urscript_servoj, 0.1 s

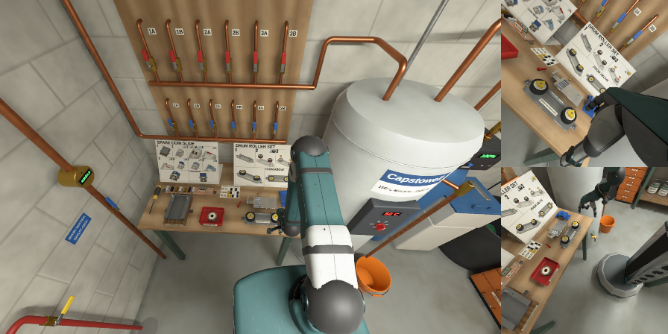R joints 5 69 127 -53 0, 445 -20 169, 1 0 -100, 100 -9 1, 61, tips 15 -5 124, 15 98 125, 6 44 74. Torso joints 936. Camera 18 166 1106, 66 -6 -75, -9 -100 0
servoj([0.0914, 1.2006, 2.2150, -0.9267, 0.0028])
rq_move(94)
set_thumb([0.015, -0.005, 0.124])
set_index([0.015, 0.098, 0.125])
set_middle([0.006, 0.044, 0.074])
set_torso([0.936])

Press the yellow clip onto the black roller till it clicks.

servoj([0.0895, 1.1864, 2.2610, -0.9501, -0.0019])
rq_move(95)
set_index([0.015, 0.099, 0.125])
